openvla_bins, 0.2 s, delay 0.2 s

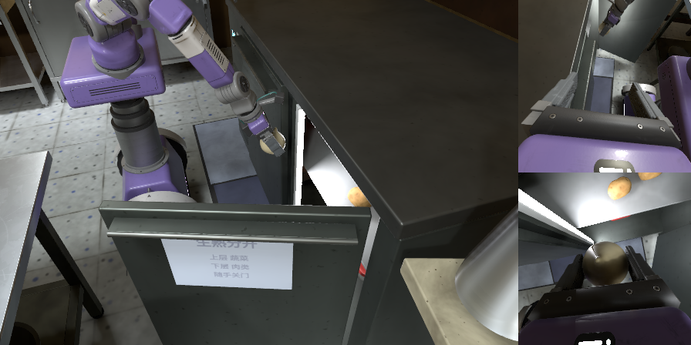R 46 -86 1074, 51 57 65, 23 63 -74, 72. L -132 -584 1246, 27 95 -15, -96 25 -11, 94. Camera 1321, -4 -75 -65

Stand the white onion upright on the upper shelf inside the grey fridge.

129 139 137 128 128 128 175 129 139 138 128 128 128 255
